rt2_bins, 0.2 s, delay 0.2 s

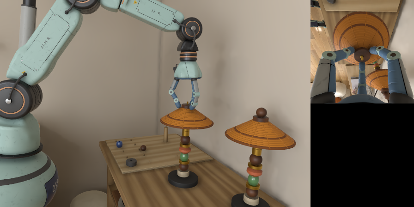R 528 -14 1111, 4 -1 -100, 95 -31 4, 44, tips 0 -30 147, 26 15 147, -26 14 147. Base. Camera 256 -797 1265, 19 96 -19, 98 -19 3

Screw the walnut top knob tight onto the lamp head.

0 128 129 143 128 128 128 172 128 128 128 128 128 128 128 128 128 128 128 128
